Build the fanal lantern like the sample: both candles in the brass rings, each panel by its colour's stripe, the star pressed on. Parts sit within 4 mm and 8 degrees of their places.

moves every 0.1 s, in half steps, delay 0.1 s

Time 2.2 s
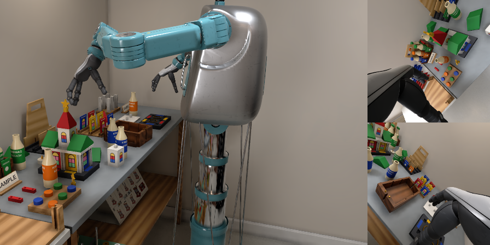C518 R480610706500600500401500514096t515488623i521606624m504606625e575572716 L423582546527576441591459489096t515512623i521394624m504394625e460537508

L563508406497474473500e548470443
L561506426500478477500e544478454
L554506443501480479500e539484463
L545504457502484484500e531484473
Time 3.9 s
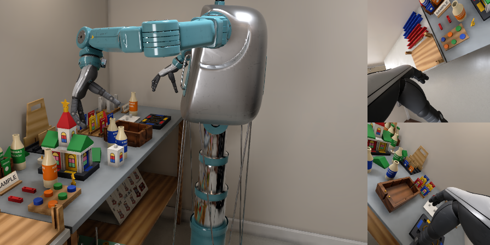C518 R480610706500600500401500514096t515488623i521606624m504606625e575572716 L439583497561576477573456551096t515512623i521394624m504394625e491525481

L550490282477394545500
L587496276476392542500
Re500502500 L619504286475394540500e611518480
L645516310475400535500e608528490
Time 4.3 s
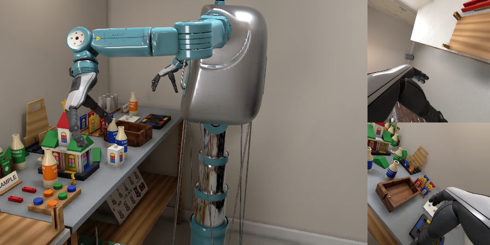C518 R480610706500600500401500514096t515488623i521606624m504606625e575572716 L451582453540591506522484596096t515512623i521394624m504394625e513526475

L655528347477412528500e596532498
L651530382479424518500e581530506
L630528417483440513500e563528508
L595524449489460507500
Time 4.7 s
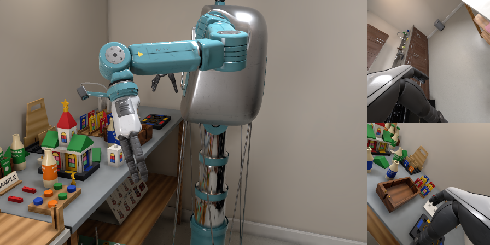C518 R480610706500600500401500514096t515488623i521606624m504606625e575572716 L481587423517598510463497593096t515512623i521394624m504394625e530533475

L552514474492478504500
L518504492
hold
hold
